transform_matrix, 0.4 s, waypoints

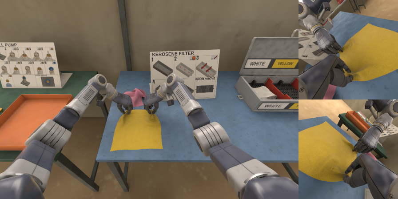R 608 -11 16, 0 0 -100, 0 100 0, 0, tips 15 33 125, 16 52 126, 7 43 74, -10 40 66, -21 39 60. L 605 132 16, 0 0 -100, 0 100 0, 0, tips 15 -36 125, 16 -57 126, 6 -43 74, -10 -40 66, -21 -40 60. Base. Head 0 45. Camera 115 0 617, 70 0 -71, 0 -100 0
right matrix: -1.000 -0.002 0.000 0.608 -0.002 1.000 0.000 -0.011 0.000 0.000 -1.000 0.016; gripper: 0.000; thumb: 0.015 0.033 0.125; index: 0.016 0.052 0.126; middle: 0.007 0.043 0.074; ring: -0.010 0.040 0.066; little: -0.021 0.039 0.060
left matrix: -1.000 -0.004 0.003 0.605 -0.004 1.000 -0.002 0.132 -0.003 -0.002 -1.000 0.016; gripper: 0.000; thumb: 0.015 -0.036 0.125; index: 0.016 -0.057 0.126; middle: 0.006 -0.043 0.074; ring: -0.010 -0.040 0.066; little: -0.021 -0.040 0.060
base: 0.000 0.000 0.000
head: -0.002 0.786

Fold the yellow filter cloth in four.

right matrix: -1.000 -0.002 -0.002 0.607 -0.002 1.000 0.000 -0.008 0.002 0.000 -1.000 0.013; gripper: 0.001; thumb: 0.015 0.038 0.124; index: 0.017 0.050 0.126; middle: 0.007 0.043 0.073; ring: -0.009 0.040 0.066
left matrix: -1.000 -0.004 0.000 0.605 -0.004 1.000 0.003 0.130 0.000 0.003 -1.000 0.014; thumb: 0.015 -0.042 0.125; index: 0.016 -0.057 0.125; middle: 0.006 -0.043 0.075
